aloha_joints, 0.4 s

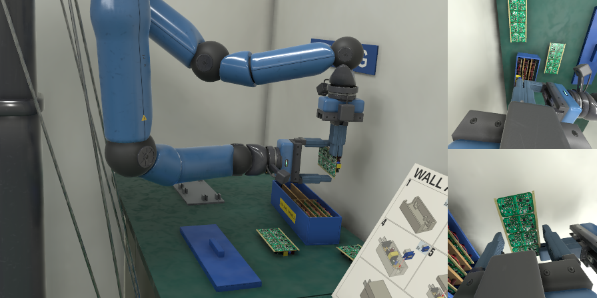R joints -29 -3 87 -96 -40 8, 590 -91 190, 98 -18 0, 0 0 100, 77. L joints -35 49 55 0 -104 -65, 586 -134 228, 0 0 -100, -98 18 0, 1. Torso joints 706. Base. Camera -51 -1190 511, 31 92 -24, 95 -31 5
[-0.606, 0.857, 0.956, -0.001, -1.816, -1.142, 0.01, -0.514, -0.045, 1.525, -1.678, -0.695, 0.141, 0.82, 0.706, 0.000, 0.000, 0.000]

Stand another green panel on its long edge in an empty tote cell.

[-0.605, 0.856, 0.961, -0.001, -1.819, -1.142, 0.00, -0.529, -0.062, 1.544, -1.673, -0.710, 0.136, 0.83, 0.706, 0.000, 0.000, 0.000]
